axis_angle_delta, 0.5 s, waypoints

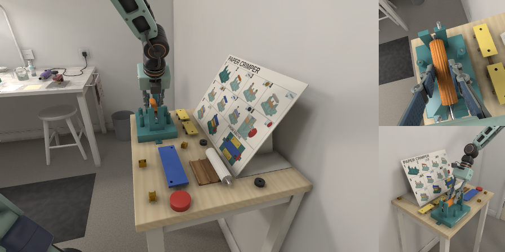R 385 487 105, -15 53 -84, 96 27 -1, 30. Base. Camera 519 -203 399, 1 87 -49, 100 1 2

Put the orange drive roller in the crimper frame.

position: 0.0 -0.1 -2.3; rotation: 0.20 -0.93 -0.30 0.1; gripper: 2.4
